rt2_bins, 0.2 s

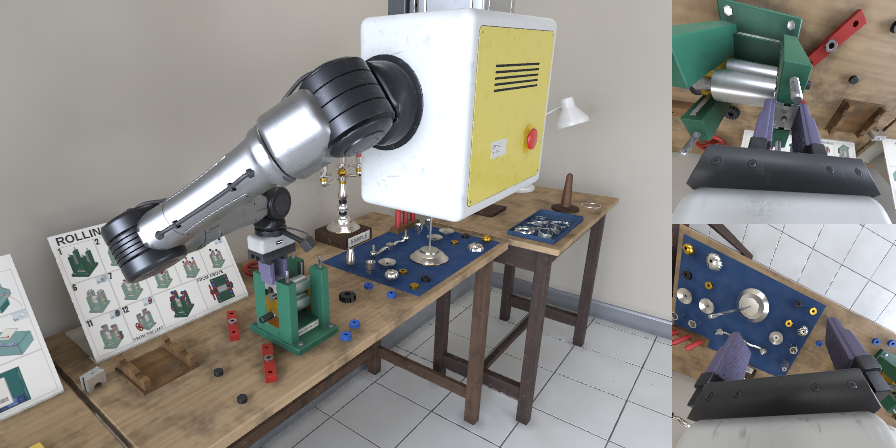R 327 -422 320, -31 -21 -93, -57 82 0, 94. L 390 87 170, 0 0 -100, 0 100 0, 24. Base. Camera -376 710 625, 64 -70 -32, -74 -67 -2

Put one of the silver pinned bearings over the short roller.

0 128 128 128 128 128 128 0 128 128 122 128 128 128 254 128 128 128
